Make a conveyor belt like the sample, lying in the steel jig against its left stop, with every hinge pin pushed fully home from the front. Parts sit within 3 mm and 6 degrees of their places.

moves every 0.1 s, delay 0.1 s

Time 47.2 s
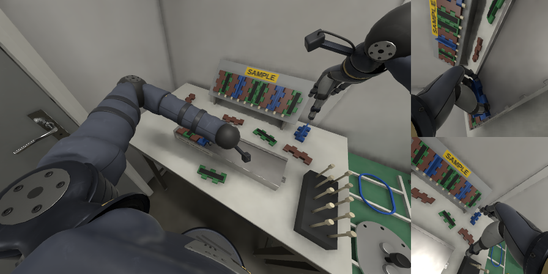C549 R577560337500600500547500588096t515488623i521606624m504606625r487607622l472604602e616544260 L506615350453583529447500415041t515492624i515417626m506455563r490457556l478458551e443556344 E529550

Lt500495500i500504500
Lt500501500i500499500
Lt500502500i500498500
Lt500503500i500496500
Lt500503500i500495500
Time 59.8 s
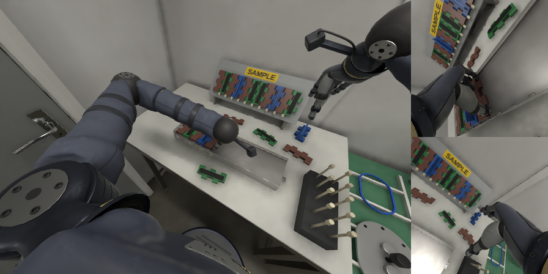C549 R577560337500600500547500588096t515488623i521606624m504606625r487607622l472604602e616544260 L513615345470593519447500415053t515499625i515407625m506457574r490460565l479461559e440554344 E529550

L501480500
L498476503
L489478515
L478482528i500501500e469487493
L468487540501500501500e456490490
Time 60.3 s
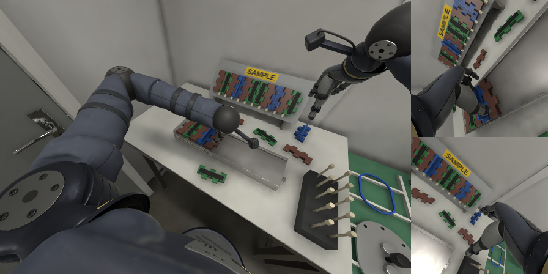C549 R577560337500600500547500588096t515488623i521606624m504606625r487607622l472604602e615544260 L512605348470593519447500415053t515499625i515407625m506457574r490460566l479461559e436550344 E529550

L462491547e454495486
L460495551e454497483
L459498551501500501500e461502483
L460498551e468503484
L460500551501500501500e473500485
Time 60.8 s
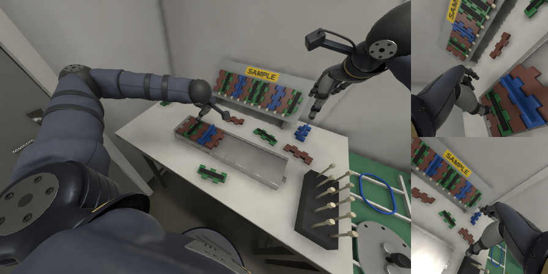C549 R577560337500600500547500588096t515488623i521606624m504606625r487607622l472604602e616544260 L492600373468593520447500415052t515499625i515407625m506457574r490460566l479461559e414547336 E529550

L459503550501500501500e478503487
L459503550e483504489
L460505550501500501500e488502492
L460507551e494503496
L461509550501500501500e499503499
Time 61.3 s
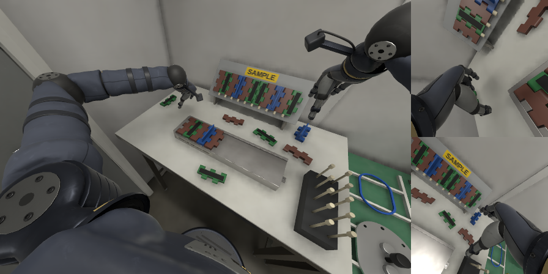C549 R577560337500600500547500588096t515488623i521606624m504606625r487607622l472604602e616544260 L470602400466592520447499415052t515499625i515407625m506457574r490460566l479461559e403548330 E529550

L461512549502500501500e503503502
L464515547
L468518542
L477519530501500501500
L486518519
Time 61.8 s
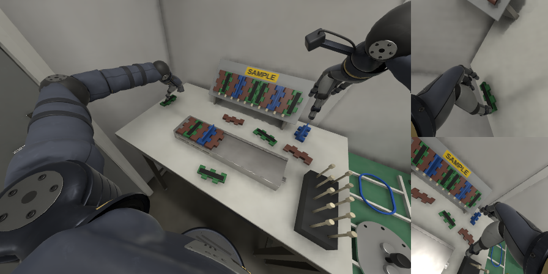C549 R577560337500600500547500588096t515488623i521606624m504606625r487607622l472604602e616544260 L449609425465591521447500415052t515499625i515407625m506457574r490460566l479461559e406550331 E529550

L494513509
L499508503
L501504500
hold
hold
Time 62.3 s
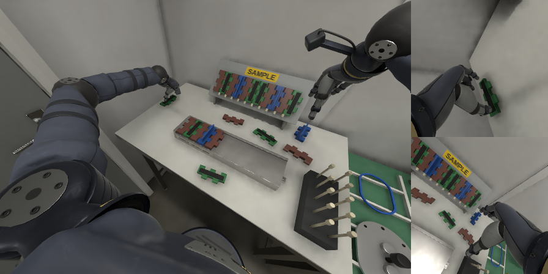C549 R577560337500600500547500588096t515488623i521606624m504606625r487607622l472604602e616544260 L445615431464591522447500415052t515499625i515407625m506457574r490460566l479461559e409553333 E529550

hold
hold
L500508499
L500516499
L500519500
L500517501
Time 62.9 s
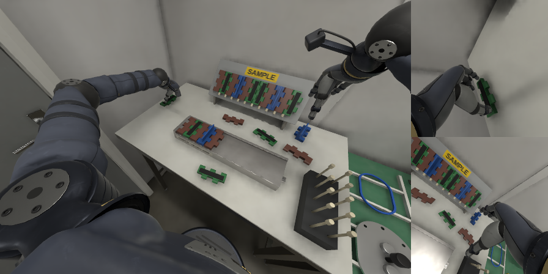C549 R577560337500600500547500588096t515488623i521606624m504606625r487607622l472604602e616544260 L445620430464591522447500415052t515499625i515407625m506457574r490460566l479461559e409555334 E529550

L499514501
L499509501
L499504500
L498501501t500496500i500505500
Li500506500
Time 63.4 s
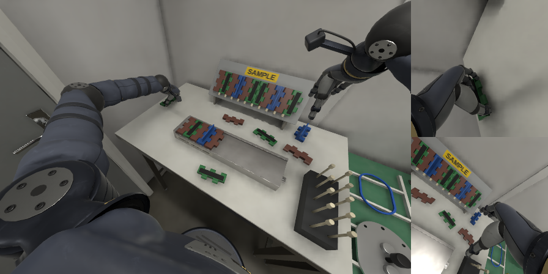C549 R577560337500600500547500588096t515488623i521606624m504606625r487607622l472604602e616544260 L445625431464591522447500415052t515499625i515407625m506457574r490460566l479461559e410557334 E529550

L500500500t500496500i500506500
Lt500496500i500506500
Lt500496500i500506500
Lt500496500i500506500
Lt500497500i500503500
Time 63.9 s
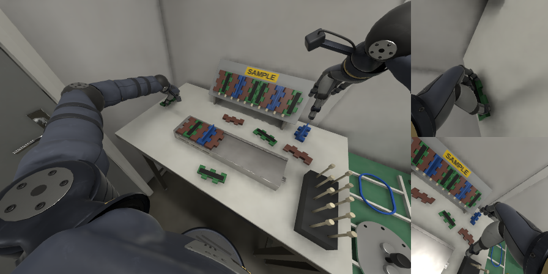C549 R577560337500600500547500588096t515488623i521606624m504606625r487607622l472604602e616544260 L444625431464591522447500415043t515495624i515416625m506457574r490460566l479461559e410557334 E529550

Lt501491500i501509500m500500498r500500498l500499499
Lt501484500i502516499m500500497r500500497l501500497
Lt501482499i502518498m500500497
L500499500t501481499i502519498m500500497r500500497l501499497
L500494500m500500497r500500497l501500497
L500486500i501518498m500500497
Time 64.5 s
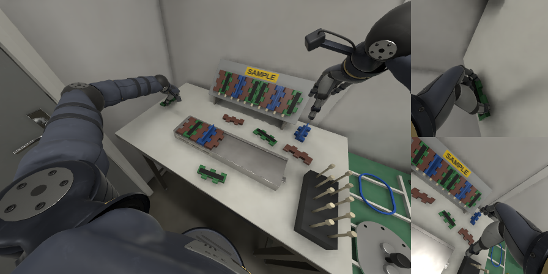C549 R577560337500600500547500588096t515488623i521606624m504606625r487607622l472604602e616544260 L444625431464591522447500415040t515493624i515418625m506456571r490460563l479461557e410557334 E529550

L500474499m500500497r500500497l500500498e495487498
L502464497
L510461488m500500497r500499497l500500498
L519464477499500500500
L529468466m500500497l500499498
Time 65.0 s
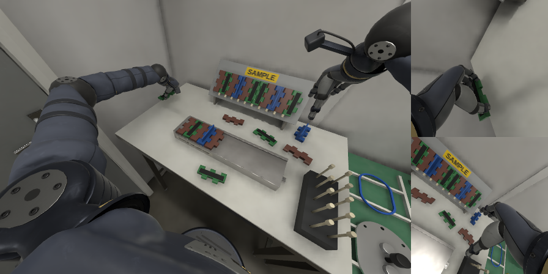C549 R577561337500600500547500588096t515488623i521606624m504606625r487607622l472604602e616544260 L446611429464591522447500415040t515493625i515418625m506456567r491460559l479460553e407551332 E529550

L536473458499500500500m500499498r499499499
L540479453498500500500
L541484452e501491500
L542488452498500500500m500499499r500499499l500499499
L542490451
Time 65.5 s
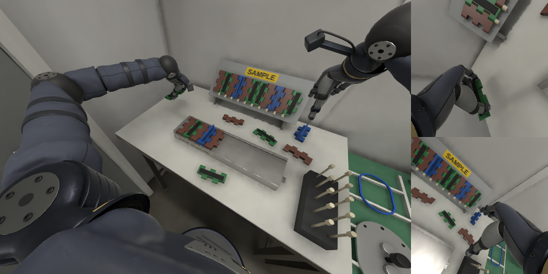C549 R577560337500600500547500588096t515488623i521606624m504606625r487607622l472604602e616544260 L467597405465591521447499415041t515493625i515418625m506455564r490459557l479459551e404546330 E529550

L542491450498499499500
L542493450498499499500
L543496450497500500500e526491514
L543498450
L543499450498500500500
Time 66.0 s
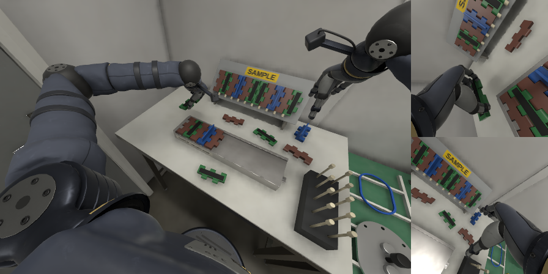C549 R577560337500600500547500588096t515488623i521606624m504606625r487607622l472604602e616544260 L487593381466592519447497415041t515493625i515418625m506455563r490458556l478458551e412544335 E529550

L542500450
L542502451498500500500e544496515
L542505451e550495513
L541509452498500500500e554499510
L539513454e554505507
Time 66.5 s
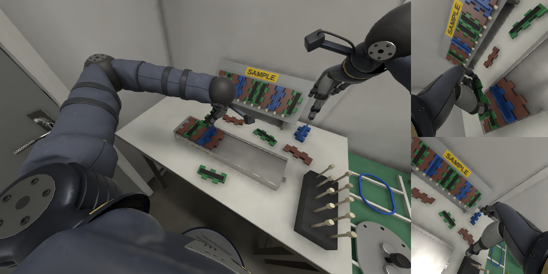C549 R577560337500600500547500588096t515488623i521606624m504606625r487607622l472604602e616544260 L510594355466593516447495415041t515493625i515418625m506455563r490458556l478458551e434542343 E529550

L532520462498500499500e547510503
L523524472
L512526485
L504524495
L500517500
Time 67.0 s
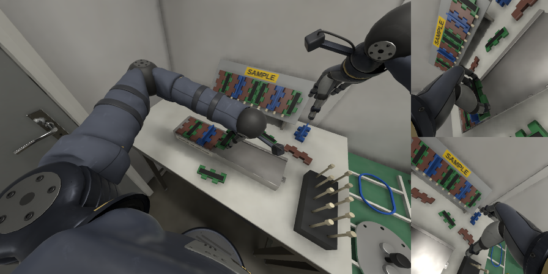C549 R577561337500600500547500588096t515488623i521606624m504606625r487607622l472604602e616544260 L525607337467593514447494415041t515493625i515418625m506455563r490458556l478458551e456548345 E529550

L499509500
L500503500
hold
hold
hold
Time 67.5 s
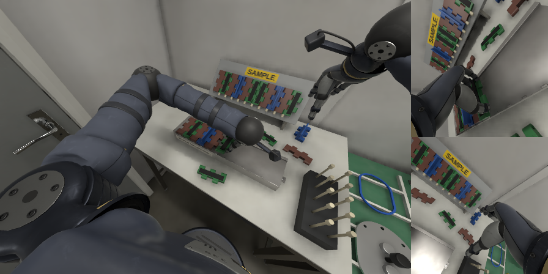C549 R577561337500600500547500588096t515488623i521606624m504606625r487607622l472604602e616544260 L525610337467593514447494415041t515493625i515418625m506455563r490458556l478458551e456550345 E529550

hold
L499505501500499501500
L499511501
L500511501
L500507501
L501504502
L501502503501500499500
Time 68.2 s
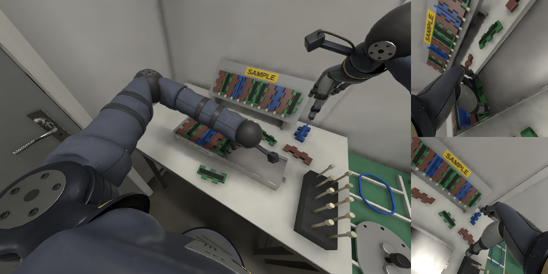C549 R577561337500600500547500588096t515488623i521606624m504606625r487607622l472604602e616544260 L525614338466593514448494415041t515493625i515418625m506455563r490458556l478458551e456552345 E529550

L500502502503500498500
L499503501504500497500
L497502501503500498500
L496502502
L494501504501500500500e496496500
